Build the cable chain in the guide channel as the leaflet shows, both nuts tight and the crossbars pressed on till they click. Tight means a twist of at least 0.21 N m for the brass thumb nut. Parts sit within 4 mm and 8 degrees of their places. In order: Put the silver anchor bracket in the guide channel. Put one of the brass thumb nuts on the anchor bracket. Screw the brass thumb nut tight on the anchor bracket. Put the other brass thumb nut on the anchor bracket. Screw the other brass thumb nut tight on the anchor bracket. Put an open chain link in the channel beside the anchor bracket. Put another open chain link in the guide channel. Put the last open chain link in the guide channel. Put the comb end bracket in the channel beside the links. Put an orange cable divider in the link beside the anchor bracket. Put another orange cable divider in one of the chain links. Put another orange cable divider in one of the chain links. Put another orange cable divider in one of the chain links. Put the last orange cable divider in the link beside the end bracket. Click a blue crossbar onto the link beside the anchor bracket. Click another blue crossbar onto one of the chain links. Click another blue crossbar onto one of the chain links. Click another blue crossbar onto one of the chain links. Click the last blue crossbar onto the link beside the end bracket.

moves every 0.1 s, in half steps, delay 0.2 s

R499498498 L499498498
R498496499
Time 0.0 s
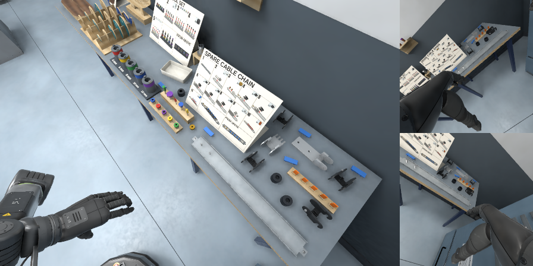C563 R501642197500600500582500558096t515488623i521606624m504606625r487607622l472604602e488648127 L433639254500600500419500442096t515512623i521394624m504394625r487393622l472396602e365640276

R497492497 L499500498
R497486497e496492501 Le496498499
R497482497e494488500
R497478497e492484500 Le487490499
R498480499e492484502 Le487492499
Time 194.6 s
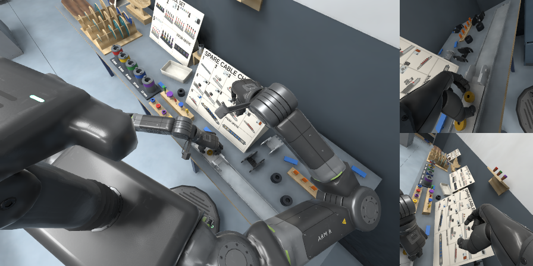C563 R524624338497598517482483597022t515521624i515572625m506544575r490540566l479539560e581621262 L503699328500600500400500503041t515481624i524425625m506426625r490460566l478461559e403658346

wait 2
L498494499
L499484496500504500500
L499468496501504498500
L495444504500496492500
R497500497500498500500 L486424518500486485500
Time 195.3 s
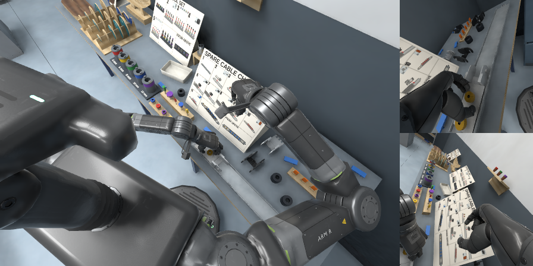C563 R524624338497598517482483597021t515521624i515572625m506544575r490540566l479539560e581621262 L503698328500600500400500505041t515481624i524425625m506426625r490460566l478461559e403657347

R490504492499492498500 L479412537501478481500
R479518485499482496500 L471412552500476479500
R463542471499472496500 L467416561502474477500
R451566457501466496500 L464420566504474476500
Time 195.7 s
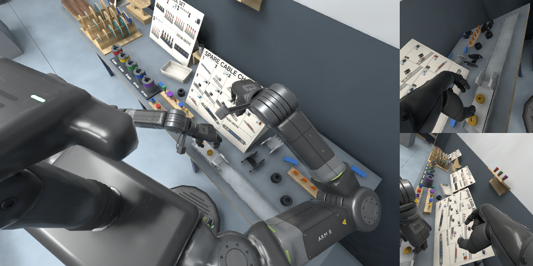C563 R523625337497599517478483596021t515521624i515572625m506544575r490540566l479539560e581622261 L501682333511599501401511494041t515481624i524425625m506426625r490460566l478461559e395654349

R451578451501466496500 L464424566504476478500
R457584450501466496500 L463424568504476478500
R466588451499464496500 L463426570506476478500
R474590451500462494500 L461430571507474479500
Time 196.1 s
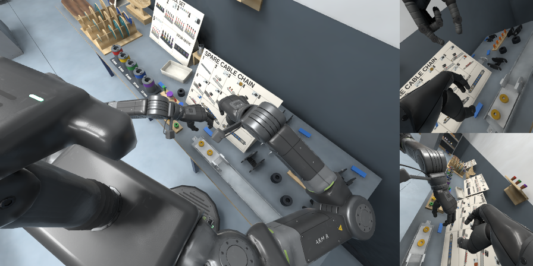C563 R514640329497599516456484588021t515521624i515572625m506544575r490540566l479539560e581630253 L494665347527596507407528477041t515481624i524425625m506426625r490460566l478461559e383648349

R483594453500460494500 L459430571509474479500
R492592455501458496500 L459432569511476478500
R503588458501458496500 L458430567511476478500
R513580463503458495500 L458430566511474480500
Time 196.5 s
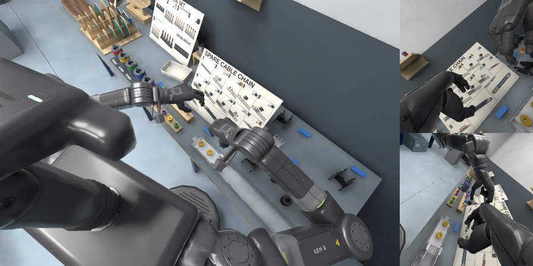C563 R509659319497599515432487572021t515521624i515572625m506544575r490540566l479539560e581636241 L487650363539590518418543462041t515481624i524425625m506426625r490460566l478461559e372642347

R519570472503460495500 L455430564513472480500
R527564478502460493500 L455430562515472479500e465482487
R533554483502462493500 L459434553515474479500
R536548486503462495500 L464446541516476483500
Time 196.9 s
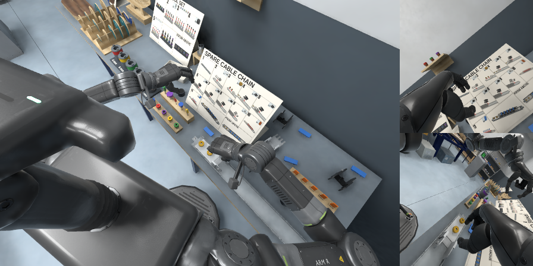C563 R512676312496599516413488549021t515521624i515572625m506544575r490540566l479539560e581636232 L478635378548581534434558453041t515481624i524425625m506426625r490460566l478461559e364638345

R541544491505460495500 L475464523513480488500
R548542493505458495500 L488482509508486492500
R557538497505456495500 L499494502
R565532503505452495500
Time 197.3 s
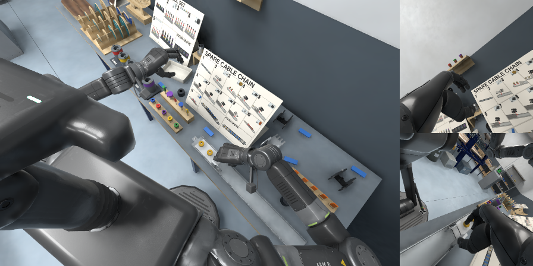C563 R520686310495598517403491522021t515521624i515572625m506544575r490540566l479539560e581636231 L471625385550572549449570450041t515481624i524425625m506426625r490460566l478461559e362639342

R574526511507448494500
R578518518509448493500
R583510523509446495500
R582502525507446496500
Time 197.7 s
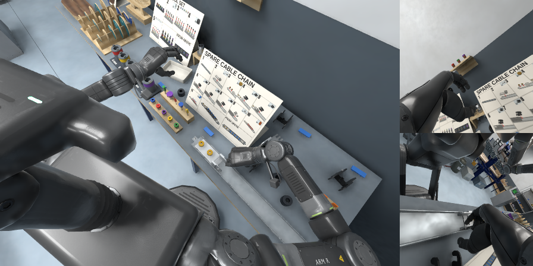C563 R534693311492598519401495487021t515521624i515572625m506544575r490540566l479539560e581636237 L471625386550571550451571449041t515481624i524425625m506426625r490460566l478461559e363640342

R569496525507450496500
R551492521507458496500
R530494512505470496500
R514498505501482498500
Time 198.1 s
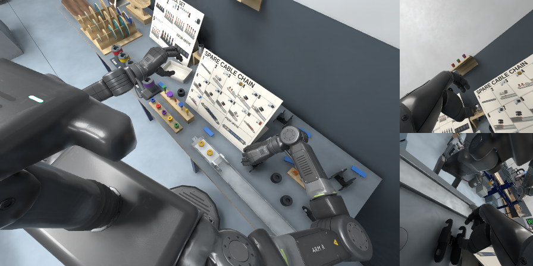C563 R549693316486597521412498452021t515521624i515572625m506544575r490540566l479539560e580636247 L471625386550571550450571449041t515481624i524425625m506426625r490460566l478461559e363640342

R502498499502492499500
R499498498
R499498498
R499498498499500498500
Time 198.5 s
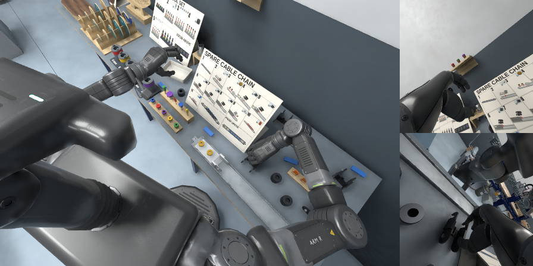C563 R552693317484596521419500442021t515521624i515572625m506544575r490540566l479539560e580636250 L471625386550571550450571449041t515481624i524425625m506426625r490460566l478461559e363640342

hold
hold
hold
hold
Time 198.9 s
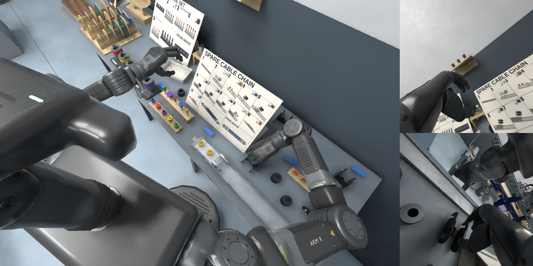C563 R552693317485597521419500442021t515521624i515572625m506544575r490540566l479539560e580635250 L471625386550571550450571449041t515481624i524425625m506426625r490460566l478461559e363640342

R501498498 L499496496
hold
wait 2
R501508498e502494501
R501518496500502500500
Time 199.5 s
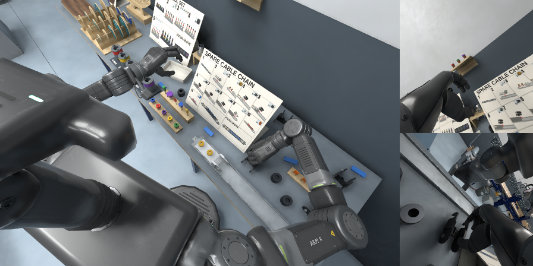C563 R552693317485597521419500442021t515521624i515572625m506544575r490540566l479539560e580635250 L471625386550571550450571449041t515481624i524425625m506426625r490460566l478461559e363640342

R501528496
R501530496500502500500
R499530498
R499524498
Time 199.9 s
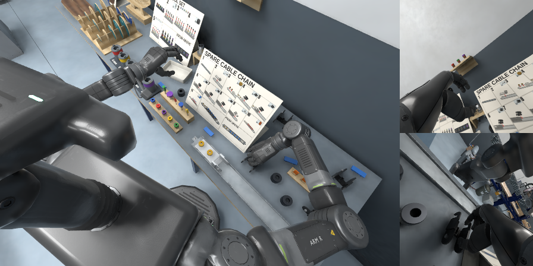C563 R553697317485597521418500443021t515521624i515572625m506544575r490540566l479539560e579636250 L471625386550571550450571449041t515481624i524425625m506426625r490460566l478461559e363640342

R499516498
R499510498
hold
hold
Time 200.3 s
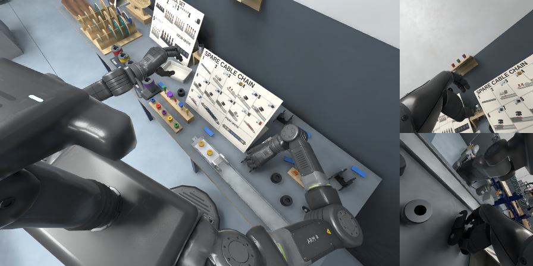C563 R553702317485597521418500443021t515521624i515572625m506544575r490540566l479539560e578638250 L471625386550571550450571449041t515481624i524425625m506426625r490460566l478461559e363640342

hold
hold
R499502498
R499504498
R499506498
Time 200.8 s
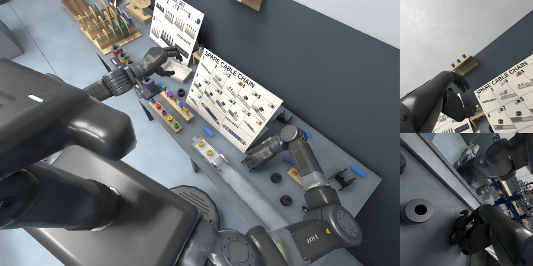C563 R553702317485597521418500443021t515521624i515572625m506544575r490540566l479539560e578638250 L471625386550571550450571449041t515481624i524425625m506426625r490460566l478461559e363640342

R500506500
R499498498
hold
hold
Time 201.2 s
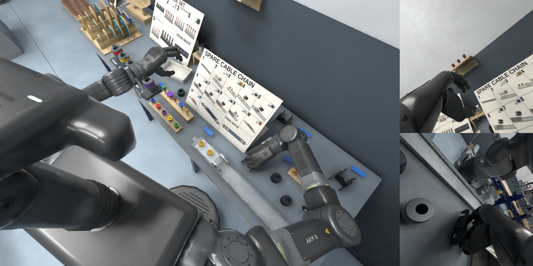C563 R553703317486597521418500443021t515522624i515572625m506544575r490540566l479539560e578638250 L471625386550571550450571449041t515481624i524425625m506426625r490460566l478461559e363640342

hold
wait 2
R498500501t500502500
R498502501t500505500i500497501
hold
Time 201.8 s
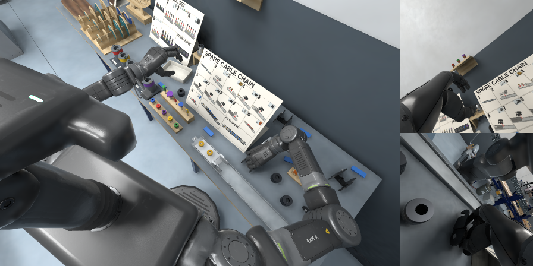C563 R553703317486597521418500443021t515522624i515572625m506544575r490540566l479539560e578638250 L471625386550571550450571449041t515481624i524425625m506426625r490460566l478461559e363640342

Rt500505500i500495500
R500502500500502500500t500505500i500493500
R500502500t500504500
Rt500504500i501493500
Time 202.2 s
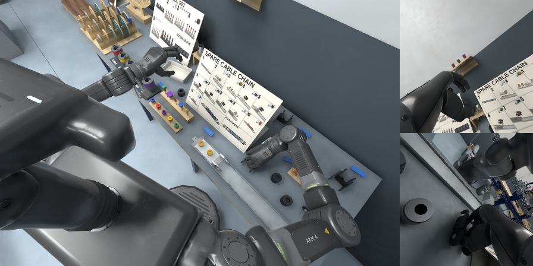C563 R552703317485597521417500444014t515527625i515569626m506544575r490540566l479539560e578638250 L471625386550571550450571449041t515481624i524425625m506426625r490460566l478461559e363640342

Rt500504500i501492500
Rt500501500i501495499
Rt501512496i502484495m500500498r500500498l500500499
Rt502524491i504475490m500500497r500500497l500500497
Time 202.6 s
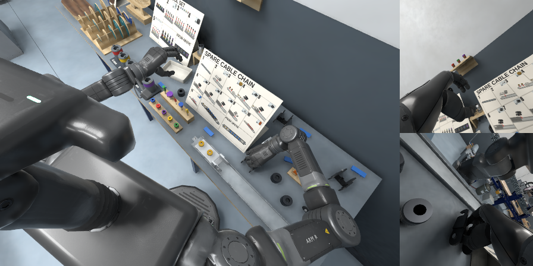C563 R552703317485597521417500444010t515529625i515566627m506544575r490540566l479539560e578638250 L471625385550571550450571449041t515481624i524425625m506426625r490460566l478461559e363640342

Rt503530487i505471487m500500497r500500497
Rt503529488m500500497r500500497l500500497
Rt503529488i506470487m500500497r500500497
Ri504470487m500500497r500500497l501501498
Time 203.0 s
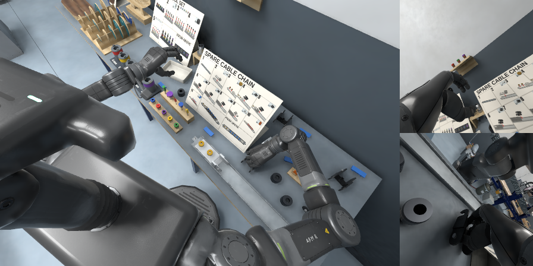C563 R552703317485597521417500444007t516531624i516564626m506544572r490540563l479540557e578639250 L471625386550571550450571449041t515481624i524425625m506426625r490460566l478461559e363640342

R501496498m500500497r500500497l501501498
R501484498
R497462497502506499500t503525491i505475490m500500497r500501497l500500498
R490444494501514498500t502516495i503483494m500500497l500500498
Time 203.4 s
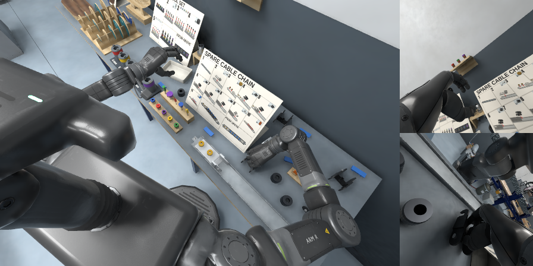C563 R553702317486597521417500444008t515531624i515563626m506544568r491540559l479541554e578638250 L471625386550571550450571449041t515481624i524425625m506426625r490460566l478461559e363640342

R476442490504528491500t502514496i498485495m500500497l500500498
R461450486506542486500t506513496m500500497r499501499l500501499
R452464482508548483500t506515496m500501498r499501499
R450470483508548483500t504519494i502482494r499501499l500501499
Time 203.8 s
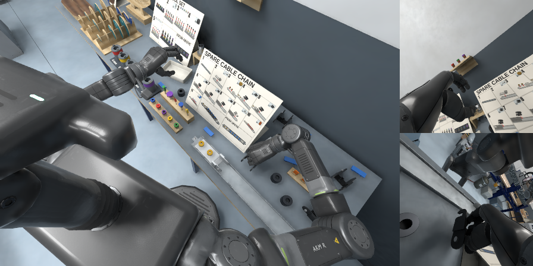C563 R548692315496597526408507461008t515530624i516563626m506544564r490541557l479541552e582634241 L471625386550571550450571449041t515481624i524425625m506426625r490460566l478461559e363640342

R452476484505548488500t501515496i502486496r500501499
R458482489502548493500r500502499
R458486491501548496500
R460488490499546498500
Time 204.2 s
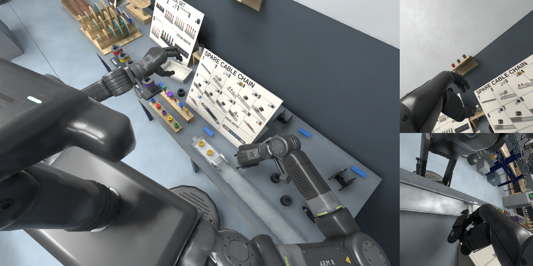C563 R539687313515595527402517495009t518530624i515564626m506545563r490543556l478542551e583632233 L471625385550571550450571449041t515481624i524425625m506426625r490460566l478461559e363640342

R459488488501548502500
R461492488502550508500e499500482
R461494488504552513500
R463498487506552515500
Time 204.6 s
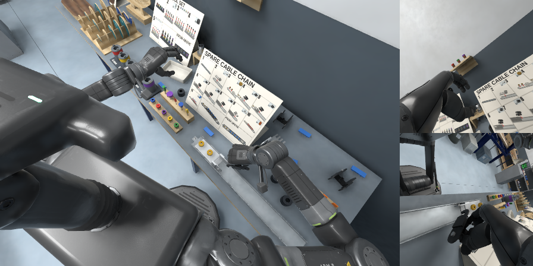C563 R531685310523595521406516529009t518530625i515564626m506545563r490543556l478542551e583632230 L471625386550571550450571449041t515481624i524425625m506426625r490460566l478461559e363640342

R465504485508552514500
R469510484510550514500t499516495i503483495
R473518487509544512500t499515495i503484495
R483528492507536509500t500518494i503481494
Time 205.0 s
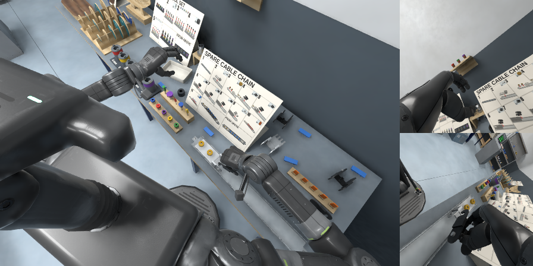C563 R525685308520596518419506558009t518530625i515564626m506545563r490543556l478542551e581634225 L471625385550571550450571449041t515481624i524425625m506426625r490460566l478461559e363640342

R491528496504524505500t501519494i503480493
R498522499t501514496i502485495
R500512500
hold
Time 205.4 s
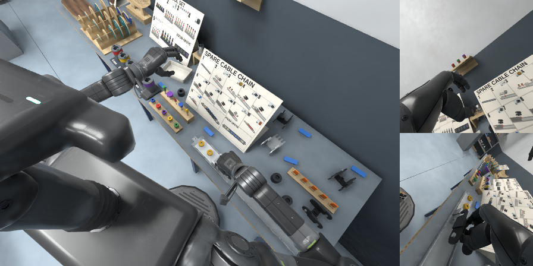C563 R521691306519597517434499575009t516531624i515564626m506545563r490543556l478542551e577641220 L471625385550571550450571449041t515481624i524425625m506426625r490460566l478461559e363640342

hold
R500500500
hold
hold
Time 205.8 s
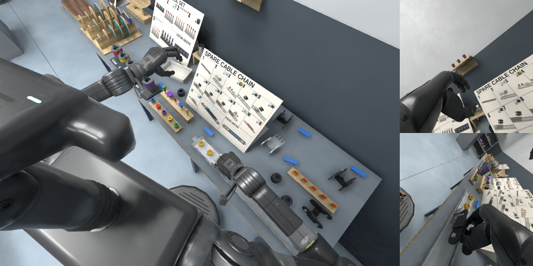C563 R521692306519597517434499575009t516530624i515564626m506545563r490543556l478542551e577641220 L471625385550571550450571449041t515481624i524425625m506426625r490460566l478461559e363640342

hold
hold
hold
R502498501
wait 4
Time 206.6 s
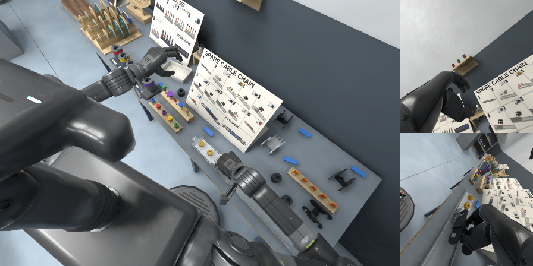C563 R522692306519597517434500575009t516530624i515564626m506545563r490543556l478542551e577641220 L471625385550571550450571449041t515481624i524425625m506426625r490460566l478461559e363640342

R504502499497498503500
R506504500495496505500
R506508500495496505500
R504510501495496505500
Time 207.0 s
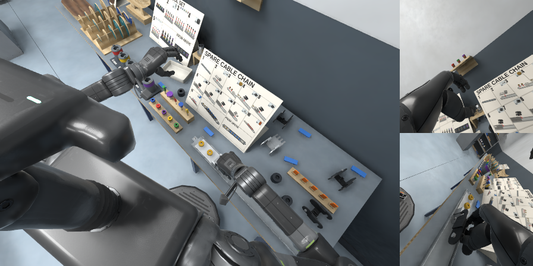C563 R522692306518597517434500575009t516530624i515564626m506545563r490543556l478542551e577641220 L471625385550571550450571449041t515481624i524425625m506426625r490460566l478461559e363640342

R502510501
R502510499
R499510498
R499510498
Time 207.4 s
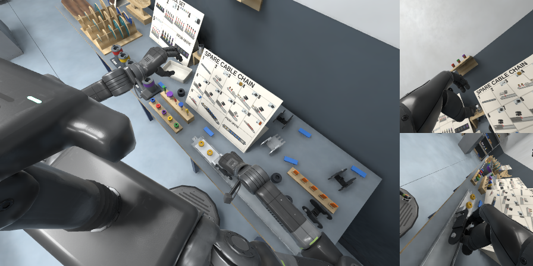C563 R523695307514598514432500573009t516530624i515564626m506545563r490543556l478542551e578640220 L471625385550571550450571449041t515481624i524425625m506426625r490460566l478461559e363640342

R500510500
R500510500
R500510500
R500512500
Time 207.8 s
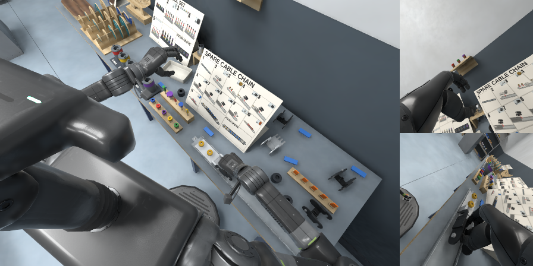C563 R523697306514598514432499573009t516530624i515564626m506545563r490543556l478542551e577641220 L471625385550571550450571449041t515481624i524425625m506426625r490460566l478461559e363640342

R500512500
R500510500
R500510500
R500510500
